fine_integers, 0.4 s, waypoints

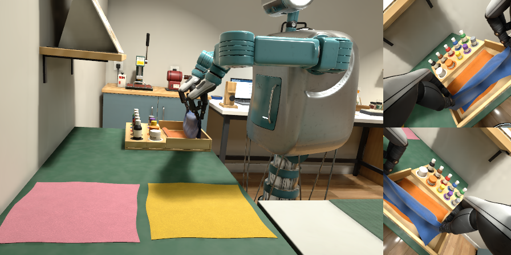R 367 -246 928, -21 4 -98, 98 -2 -21, 0, tips 15 43 125, 16 54 126, 6 45 63. L 372 -51 927, -21 -3 -98, -98 4 20, 0, tips 15 -40 125, 16 -53 126, 6 -45 63. Base. Camera 675 1000 1131, -25 -94 -22, -97 23 9
36706,-24646,92828,-21218,-20707,1848,0,1518,4278,12545,1610,5439,12637,639,4500,6268,37154,-5092,92717,20607,-21334,-1828,0,1500,-3997,12500,1624,-5345,12615,626,-4478,6294,0,0,0

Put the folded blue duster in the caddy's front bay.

42195,-24769,87437,-22355,-21747,-377,0,1743,6582,11644,2109,2828,11523,640,4502,6258,42590,-5255,87268,21690,-22388,451,10,1760,-6262,11553,2107,-2902,11550,628,-4452,6301,6,0,0
